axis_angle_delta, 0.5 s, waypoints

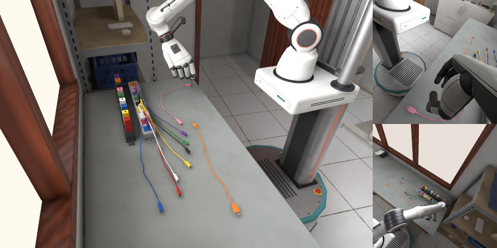R 472 -237 97, -28 -19 -94, -19 97 -14, 12, tips 24 43 154, 25 90 157, 9 61 105, -14 57 94, -31 55 84. Base. Camera 825 821 651, -25 -76 -61, -95 31 0

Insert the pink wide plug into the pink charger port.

position: 0.0 -7.1 -6.7; rotation: -0.11 0.14 0.98 9.5; gripper: 1.2; thumb: 0.0 0.0 0.0; index: -0.1 0.0 0.0; middle: 0.0 0.0 0.0; ring: 0.0 0.0 0.0; little: 0.0 0.0 0.0
base: 0.0 0.0 0.0
